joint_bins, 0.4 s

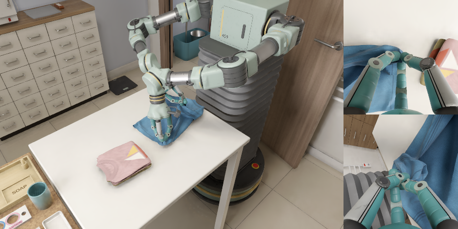R joints 69 39 -88 107 -85 55 -67, 405 -5 912, -21 74 -64, 13 -63 -77, 15, tips 0 11 140, -20 6 135, -2 -14 141. L joints 86 6 -104 68 109 -106 -40, 600 78 890, 15 31 -94, 72 62 32, 0, tips 0 7 148, 8 -4 149, -6 -2 149. Torso joints 390. Base. Camera 1070 662 1642, -51 -57 -65, -74 67 0

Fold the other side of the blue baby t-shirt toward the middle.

94 135 151 101 172 142 48 67 128 128 128 128 128 128 128 128 128 122 93 113 82 137 102 128 76 128 128 128 128 128 128 128 128 128 128 128 128 128
